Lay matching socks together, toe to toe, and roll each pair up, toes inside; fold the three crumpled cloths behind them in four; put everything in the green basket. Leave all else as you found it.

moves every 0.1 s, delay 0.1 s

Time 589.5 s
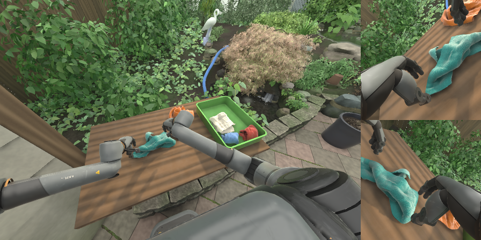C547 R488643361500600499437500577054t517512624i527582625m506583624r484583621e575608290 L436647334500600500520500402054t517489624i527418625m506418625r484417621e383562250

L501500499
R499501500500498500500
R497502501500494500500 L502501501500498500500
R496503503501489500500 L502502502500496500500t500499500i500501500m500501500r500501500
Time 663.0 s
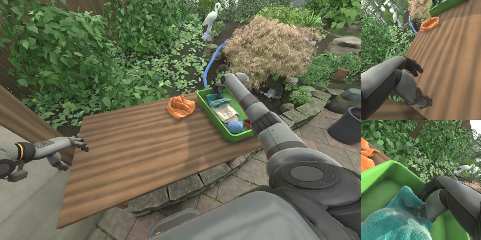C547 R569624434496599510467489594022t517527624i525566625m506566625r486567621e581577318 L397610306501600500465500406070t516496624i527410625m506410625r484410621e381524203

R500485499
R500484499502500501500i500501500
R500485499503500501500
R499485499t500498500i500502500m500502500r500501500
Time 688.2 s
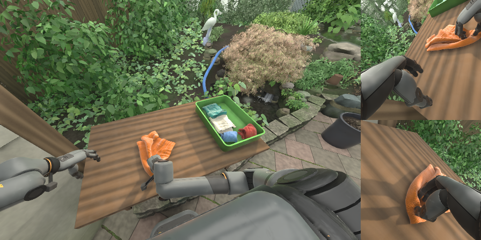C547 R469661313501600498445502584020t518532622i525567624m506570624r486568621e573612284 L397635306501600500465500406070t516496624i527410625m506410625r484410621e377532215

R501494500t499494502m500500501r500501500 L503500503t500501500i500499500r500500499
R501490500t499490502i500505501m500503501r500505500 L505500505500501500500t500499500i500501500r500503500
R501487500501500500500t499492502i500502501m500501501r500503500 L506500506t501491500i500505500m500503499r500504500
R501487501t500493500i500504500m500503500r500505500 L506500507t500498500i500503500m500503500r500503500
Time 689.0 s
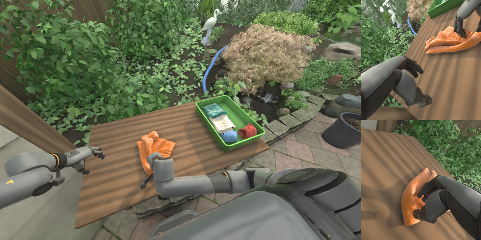C547 R470653314500600500446500584032t517523624i526571625m506571625r485572621e574612284 L402635310501600500463500407062t517492624i527414625m506413625r484416621e376534218

R511492510501504500500t500499500i500501500m500500499r500499500 L514501512500502500500t500496500i500503500r500503500
R514493512501505501500t500496500i500504500m500504500r500504500 L515502513t500501500i500500499m500501500r500501500
R517494515501506501500t500499500i500501500m500501500r500501500e512495501 L516502514500502500500t500498500i500501500m500501500r500503500
R518494516501507500500t500496500i500504500m500505500r500505500e512495502 L517502514t500491499i500506500m500504500
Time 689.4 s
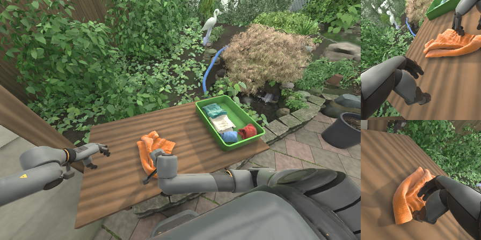C547 R475650318499600501450498587038t517519624i526574625m506574624r485574621e578611284 L408636315501600499461500408052t517487624i527419625m506418624r484418621e376537224

R517494516501507500500t500499500i500501500m500501500r500501500 L517502514501501500500t500498499i500504500m500503500r500503500
R516496516501507500500t500495500i500504500m500504500r500504500 L517503513501501500500t500497500r500503500
R516498516500507500500t500499500i500501500m500499500r500500499 L516503512500501500500t500501500i500501500r500501500
R515499515500507500500t500496500i500504500m500503500r500503500 L515503512500501500500t500499500r500503500
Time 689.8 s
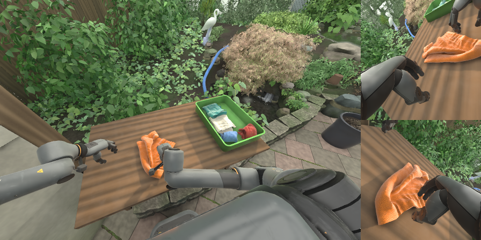C547 R482647325499600503460497591044t516517624i526577625m506578625r485578621e582609284 L415637321501600500459500409045t517483623i526422624m506421624r485421621e376541230

R513500515500507500500t500499500i500501500m500501500r500501500 L515503512t501491499i500506500m500503500r500503500
R513501516500507500500t500497500i500503500m500503500r500503500 L516503511499501501500t500498500i500503500r500503500
R513501516501507500500t500499500i500501500m500501500r500501500 L516503512498501501500t500496500i500503500m500502500r500503500
R512501516501508500500t500498500i500502500m500502500r500502500 L516504512498500501500t499502500r500501500
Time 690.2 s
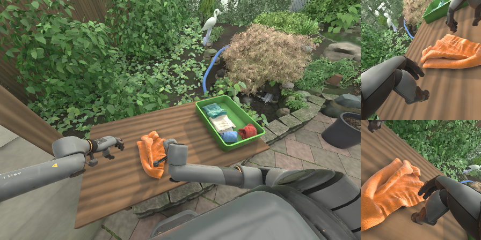C547 R489647331499600503470497595049t516514624i527580625m506580625r484580621e584608283 L422638326500600499458499409037t517478623i526426625m506423624r485424621e376545236

R512502517500508500500i500501500m500501500r500501500e501498503 L516504511498500501500t500501500r500503500
R511502516500507500500t500498500i500502500m500502500r500502500 L515504510498501501500t500494499i500504499m500503499r500503500
R510501514500506500500t500499500i500501500m500501500r500501500 L514503510498501501500t500498500i500503500m500503500r500503500
R508501512500506500500t501498500i500501500m500502500r500502500 L512503508t500498500m500505500r500503500
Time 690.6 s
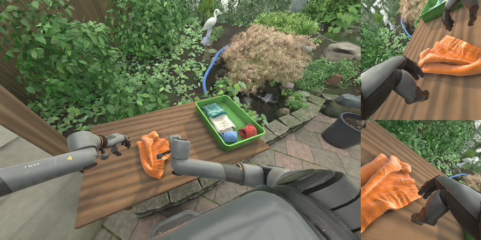C547 R494648339499600503481496598053t516512624i527581625m506581625r484582621e585607284 L429640331499600495457495410037t517479623i526427624m506424624r485427621e378548244

R507501510500505499500i500501500r500501500 L509502506499500501500
R504501506 L506501503t500499500i500501500m500500501r500501500
R502500502500501500500 Lt500502500i500501500m500500501
Lt500498500i500502500m500501500
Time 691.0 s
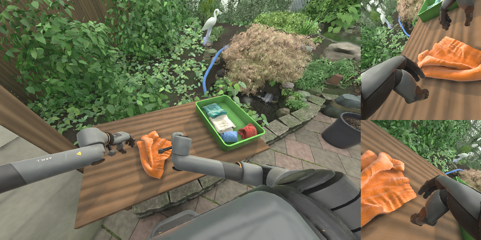C547 R497648343500600503487497599056t517510624i527583625m506583625r484583621e585607284 L433641334497600493457493410031t517476623i526430625m506428624r485430621e380550248

L500500500t501490498i500506499m500504499
Lt500501500i500499500m500501499
R496502502500498500500 L502501503t500502501i500498500m500501500
R491504505500495500500 L504503507
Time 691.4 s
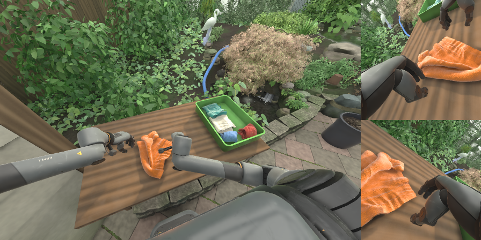C547 R497648343499600503488497599056t517510624i527583625m506583625r484583621e585607284 L433641334497600494457493410023t517471622i525434624m506430624r485430621e380550248

R486507508500492500500 L507505511499500500500e506502514
R483509510499490500500 L509505513e508501518
R482510510499489500500 L510506515499500501500e509504518
R483511509499489500500i500501500r500501500 L510507516
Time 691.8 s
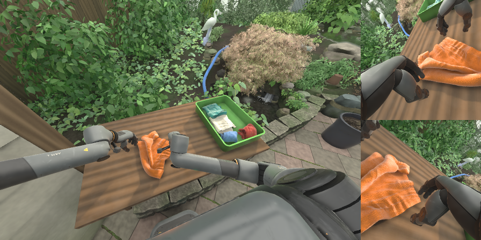C547 R492651346500600502477498597056t517510624i527583625m506583625r484583621e582607288 L435643338497600493457492410030t517476624i526430624m506430625r485430621e382551254

R486510508499491500500 L510507515499500500500
R490509506500494500500 L509507514499500500500
R494508503 L507507511
R497507500500499501500 L505507507500500501500
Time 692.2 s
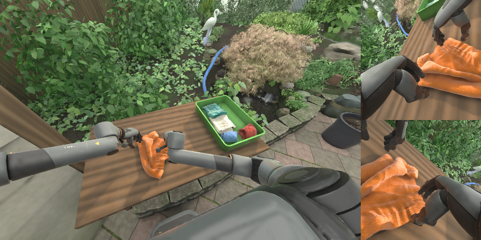C547 R486656349500600501464499593056t517510624i527583625m506583625r484584621e579606292 L440646345497600491457490410030t517476624i526430624m506430625r485430621e387554261

R500507499 L503508503
R501507500 L501509501500500500500
R500507500 L500510500
R500506500 L500511500
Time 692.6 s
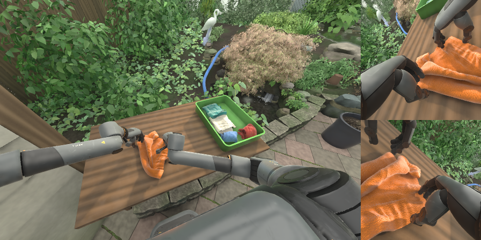C547 R485659350499600501463499593056t517510624i527583625m506583625r484584621e578607291 L441650347496599490457490410030t517476624i526430624m506430625r485430621e389557264

R500505500 L500512500
R500503500t500501500i500499500m500499500r500499500 L500512500
Rt500505500i500497500r501494500 L500511500
Rt500514499i499492500m500496500 L500511500
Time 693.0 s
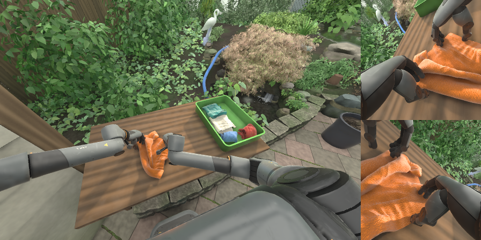C547 R485661350499600501463499593056t517510624i527583625m506583624r484584621e578607291 L441655347496599490457490410030t517476624i526430624m506430625r485430621e390560264

R500502500t501523497i499488499m500493499 L500510500
Rt502527495i499485498m500491499r500496500 L500509500
Rt502521495i499486498m500490499r501493500 L500507500
R501501499501500500500t500508498i499492499r501491500 L500504500
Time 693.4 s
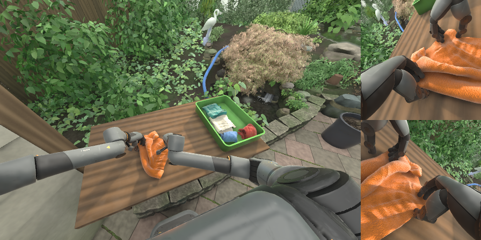C547 R485661350499600501463499593028t518530622i526572624m506576624r485578621e578607291 L441659347496599490457490410030t517476624i526430624m506430625r485430621e391563264

Rt499499501i500498500r501494500 L500502500
R500501500t499490503i500503501m500500501r500498500 L500502500
Rt499484503i501507501m500503501r500503500
Rt499487503i500505501m500501501r500501500 Li500499501
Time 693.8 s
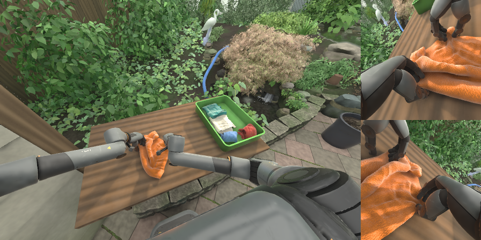C547 R485661350499600502463498593016t518536621i525566623m506570623r485570621e578607291 L441660347496599491457490410030t517476624i526431624m506431624r485430621e391564265

R500501500501500500500t499488502i500504501m500501501r500501500
Rt499494502i500502501r500499500
Rt500500501i500501500r500495500 Lm500498501
R501502500500500500500t501511498i500495499m500498499 Li500498500
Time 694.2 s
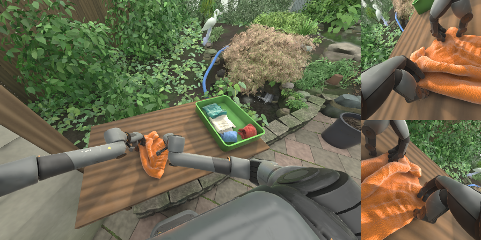C547 R485661350499600503463497593031t517524623i526571625m506571625r485571621e578607290 L441660347496600491457490410029t517476624i526431625m506431624r485430621e391564265

Rt502520495i499489498m500495499
R501502500501500501500t503526492i499486497m500492498r500498500 Lr500499500
Ri499489497r500498500
Rt501512496i499492498m500494499r500496500 Li500498500m500498500
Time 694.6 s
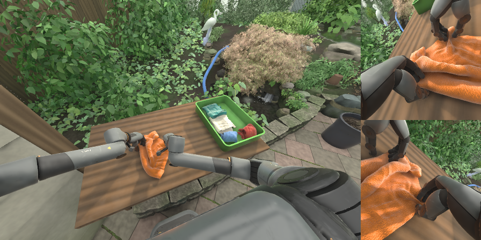C547 R485661350498600504463496593008t518541620i525563623m506567623r486566621e578607290 L441660347496600491457490410030t517476624i526431625m506430625r485430621e391564265

Rt501510496i499492498m500495499
Rt501510496i499491498m500495499r500496500
Rm500495499r500497500 Li500498501
Rt500508497i499492498r500497500
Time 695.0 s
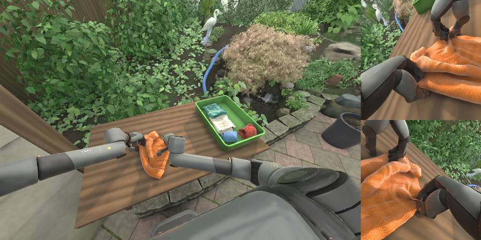C547 R485661350498600504463495593002t519543619i525561623m506563623r486561621e578607290 L441660347496600491457490410030t517476624i526430624m506430624r485430621e391564265

Rt500506498i499493498 Li500498501
Rt500502500i500495499m500498500r500498500
Rt499499501i500497499 Li500497500
Rt499497502i500499500m500499500
Rt499497501r500499500 Lm500499501
Rt500501500i500497500m500499500
Rt500503499i500496499m500498500r500499500
Rt501510497i499493498m500496499
Rt502517493i499489496m500494498r500499500
Rt502518492i499489496r500499500
Rt502518492i499488496m500494498r500498500 Lr500501500
Li500499501
hold
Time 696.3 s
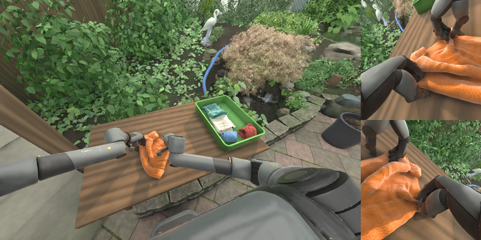C547 R485661350498600504463495593001t518542621i525559624m506560624r487556621e578607290 L441660347496600491457490410030t517477624i526430625m506430625r485430621e391564265

Rt502518492m500493498
Ri499487495
Rt502519492r500499500 Li500498500r500499500
Rm500493497
hold
Li500498500
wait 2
L498502498
R500500501500499500500 L495502497i500499500
R500499501499498499500 L493503496m500499500
R500498500499497499500 L492503494
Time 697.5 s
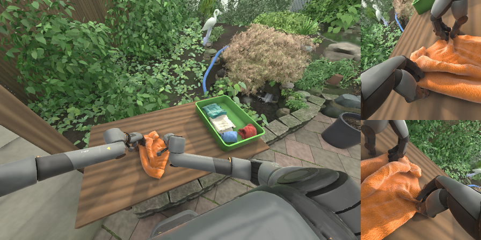C547 R485661350498600504463495593001t518542622i525560624m506560624r487555621e578607290 L440660347496600491457490410031t517477624i526429625m506429625r485429621e391564264

R500498500 L491503493
R500499500500498500500 L491503493i500501500
R499499501500497500500 L490503492499499500500
R499499501500497500500 L489503491499498500500
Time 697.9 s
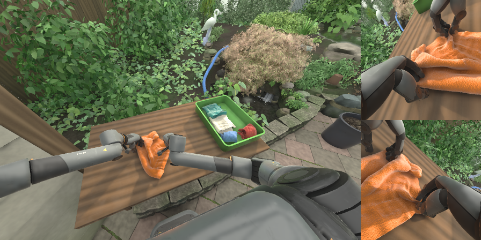C547 R485660350499600503460497591001t518542622i525560624m506560624r487555621e579606291 L437660345496600491456491410031t517477624i526429625m506429625r485429621e389563262

R500499501500497500500 L489503491i500501500m500501500
R500499500500497500500i499486495 L489503491499498501500i500502500r500501500
R499499501500497500500 L489503490499498501500
R499499501500497500500e503496505 L489503490499498500500
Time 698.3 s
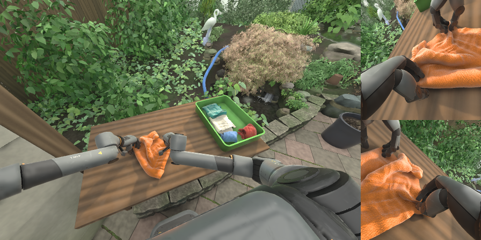C547 R485660350499600503455497589001t518542622i525560624m506560624r487555621e580606292 L433660342497600491459490410031t517477624i526429625m506429625r485429621e387563258

R500500501500497500500t502519491r500499500 L490503490499498500500
R500500501500497500500 L491502490499498500500
R499500501500497500500 L492502490499498500500
R499500501500497500500 L492503490499498501500
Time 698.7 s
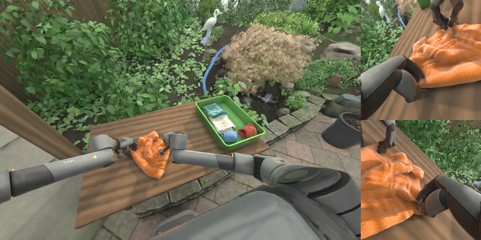C547 R485660350498600503451497587001t518542622i525560624m506560624r487554621e581604293 L430660338497600491461490408030t517477624i526430625m506430624r485430621e384562254

R500500501500497500500 L493503490499498501500
R500500502500496500500 L493502489499497500500e496498492
R499500502500496500500 L493502488499497500500r500499500e496498492
R499500501500496500500 L494503488499497500500e496500490
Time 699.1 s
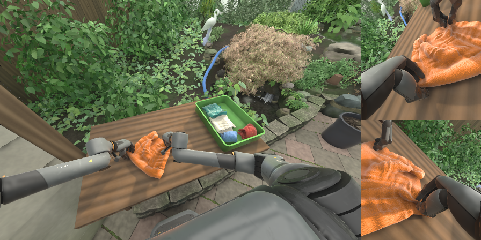C547 R485660351498600503447496585001t518542622i525560624m506560624r487554621e582603294 L427660334497600491464490407030t517477624i526430625m506430624r485430621e382561250

R499500501500496500500 L495503488e496501489
R499499502500496500500 L496502487500498500500e496500489
R499500502500497500500 L496503487499497500500m500501501e497502490
R499500501500497500500 L497503488499497500500e497502490
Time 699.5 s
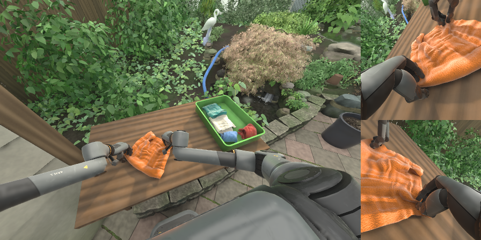C547 R484659351498600503442496581001t518542622i525560624m506560624r487554621e582602296 L425660330497600491467491406030t517477624i526430625m506430624r485429621e380561245

R499500501500496500500 L498502488499497500500r500501500
R499500501500496500500 L498502487499496500500
R499500502500497500500 L499503486499496500500
R499500502500497500500 L499503486499496501500i500500499m500500499
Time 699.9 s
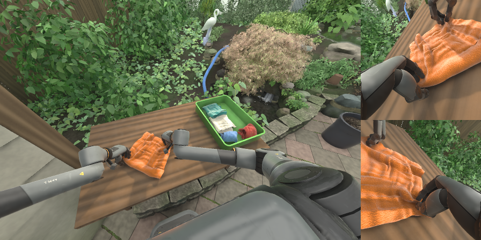C547 R484659352498600503438496578001t518542622i525560624m506560624r487554621e583600297 L424660325498600490471490405030t517477624i526430625m506430625r485430621e379562241

R499500501499497500500 L500503488499497500500
R499501501499497500500 L500503490499498500500
L500502493i500499500
R500500500 Lr500499500
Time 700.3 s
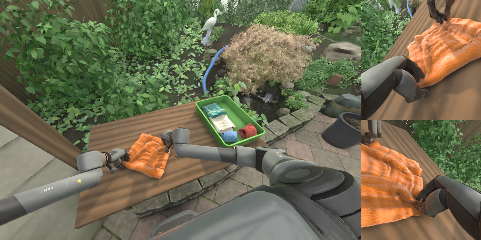C547 R483659352498600502434497575001t518542622i525560624m506560624r487554621e583599298 L424660321498600490476490404030t517477624i526430624m506430624r485430621e378562237

Li500500501
L500502499i500500501
Lm500500501
L500502497499499500500
R500500499500499500500 L501502494m500499501
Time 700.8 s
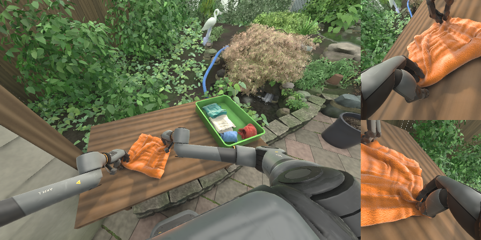C547 R483659352498600502434497575001t518542622i525560624m506560624r487554621e583599298 L424660320498599490476490403030t517477624i526430625m506430625r485430621e378562236

R500500499500498500500 L502503491500499500500
R499500498500498500500 L502503490
R499500498500498500500 L502503489499498500500
R499500498500498500500 L502503488
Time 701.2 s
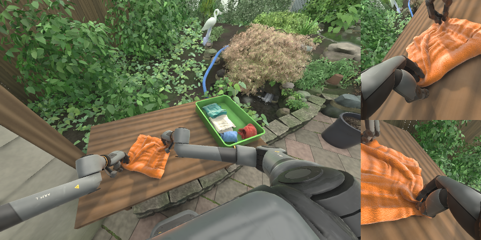C547 R483659352498600502432497573001t518542622i525560624m506560624r487554621e583599299 L425660317498600491477491403031t517477624i526430625m506430625r485429621e378563234

R499500499500497500500 L502503487499498500500
R499500499 L502503487m500500499
R500500499500498500500 L502503488499499500500
R500500498500498500500 L501503489499499500500
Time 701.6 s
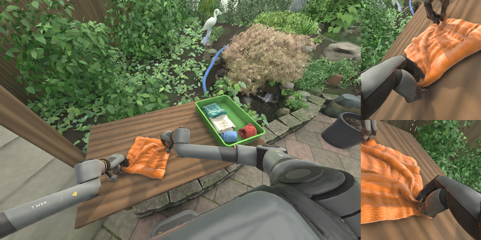C547 R483659351498600502430497571001t519542622i525560624m506560624r487554621e584598299 L426660312498600491480490403031t517477624i526430625m506430624r485429621e377563230

R500499499500498500500 L501503490
R500500499 L501503492499499500500m500501501r500501500
R500500499500499500500 L501503495i500501500
hold
